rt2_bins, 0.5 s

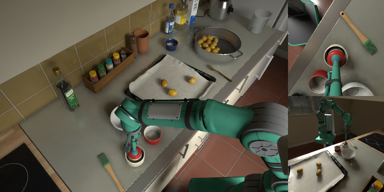R 278 438 980, 0 0 -100, 0 100 0, 0. Camera -111 400 1845, 63 -1 -77, -3 -100 -1

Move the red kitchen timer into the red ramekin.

0 129 127 167 128 128 128 255
